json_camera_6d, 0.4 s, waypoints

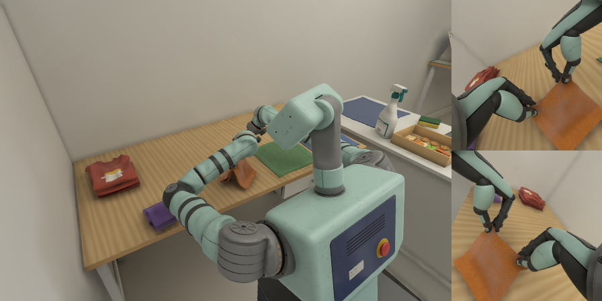R 60 18 1136, -2 95 32, -98 -8 18, 0, tips 14 31 105, 18 42 106, 5 43 104. L 26 62 1070, 18 68 71, 83 28 -48, 0, tips 13 -30 105, 18 -42 106, 2 -42 104. Base. Camera 1523, -4 -84 -55
{"right": {"position": [0.060, 0.018, 1.136], "rotation": [-0.199, 0.314, -0.928, -0.980, -0.078, 0.184], "gripper": 0.000, "thumb": [0.014, 0.031, 0.105], "index": [0.018, 0.042, 0.106], "middle": [0.005, 0.043, 0.104]}, "left": {"position": [0.026, 0.062, 1.070], "rotation": [0.526, -0.675, 0.517, 0.832, 0.281, -0.479], "gripper": 0.000, "thumb": [0.013, -0.030, 0.105], "index": [0.018, -0.042, 0.106], "middle": [0.002, -0.042, 0.104]}, "base": [0.000, 0.000, 0.000]}

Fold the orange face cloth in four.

{"right": {"position": [0.082, 0.010, 1.092], "rotation": [-0.392, 0.276, -0.877, -0.920, -0.119, 0.374], "gripper": 0.000, "thumb": [0.017, 0.067, 0.085], "index": [0.015, 0.018, 0.092], "middle": [0.004, 0.034, 0.100]}, "left": {"position": [0.034, 0.051, 1.034], "rotation": [0.656, -0.631, 0.414, 0.702, 0.308, -0.643], "gripper": 0.000, "thumb": [0.018, -0.066, 0.085], "index": [0.014, -0.018, 0.091], "middle": [0.004, -0.034, 0.099]}, "base": [0.000, 0.000, 0.000]}
